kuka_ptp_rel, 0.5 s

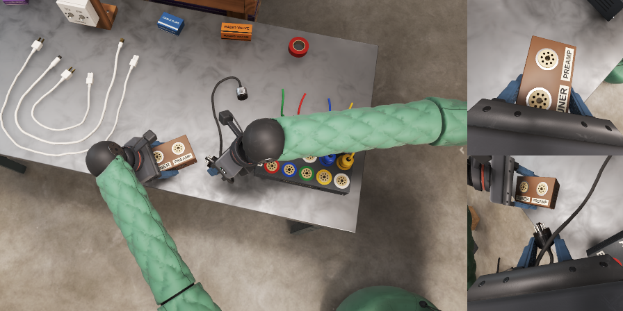R joints 82 4 -84 70 77 -64 -128, 910 281 137, 23 41 -88, 29 -90 -34, 32. L joints 68 28 -50 36 90 -94 83, 1029 379 21, -9 -56 -82, -99 15 0, 77. Torso joints 619. Camera 716 365 967, 23 -15 -96, -54 -84 1

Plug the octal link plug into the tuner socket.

R: GRIP(22.5)
L: PTP_REL {A1 -3.55, A2 0.03, A3 8.29, A4 -2.27, A5 8.84, A6 -2.10, A7 -1.36}
L: GRIP(76.6)
